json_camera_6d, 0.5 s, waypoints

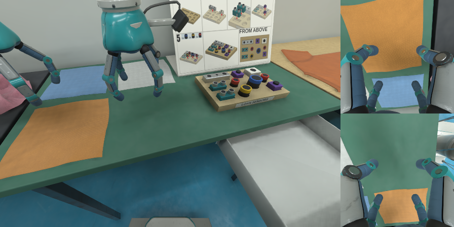R -67 -66 282, 3 69 72, -61 58 -53, 88, tips 0 -51 123, 50 0 123, 0 50 124, -50 0 124. L -288 -48 261, -2 69 72, -62 55 -56, 88, tips 0 51 123, 50 0 123, 0 -50 123, -50 0 123. Base. Head 0 46. Camera 1038, 0 -70 -72
{"right": {"position": [-0.067, -0.066, 0.282], "rotation": [0.790, 0.427, -0.440, -0.612, 0.584, -0.533], "gripper": 0.088, "thumb": [0.000, -0.051, 0.123], "index": [0.050, 0.000, 0.123], "middle": [0.000, 0.050, 0.124], "ring": [-0.050, 0.000, 0.124]}, "left": {"position": [-0.288, -0.048, 0.261], "rotation": [0.784, 0.460, -0.417, -0.620, 0.554, -0.555], "gripper": 0.088, "thumb": [0.000, 0.051, 0.123], "index": [0.050, 0.000, 0.123], "middle": [0.000, -0.050, 0.123], "ring": [-0.050, 0.000, 0.123]}, "base": [0.000, 0.000, 0.000], "head": [0.000, 0.801]}

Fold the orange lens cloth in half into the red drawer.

{"right": {"position": [-0.067, -0.067, 0.283], "rotation": [0.790, 0.428, -0.440, -0.613, 0.583, -0.533], "gripper": 0.088, "thumb": [0.000, -0.050, 0.123], "index": [0.050, 0.000, 0.123], "middle": [0.000, 0.050, 0.124], "ring": [-0.050, 0.000, 0.123]}, "left": {"position": [-0.288, -0.049, 0.262], "rotation": [0.784, 0.460, -0.417, -0.621, 0.553, -0.556], "gripper": 0.088, "thumb": [0.000, 0.051, 0.123], "index": [0.051, 0.000, 0.123], "middle": [0.000, -0.051, 0.123], "ring": [-0.051, 0.000, 0.123]}, "base": [0.007, -0.006, 0.148], "head": [-0.002, 0.801]}
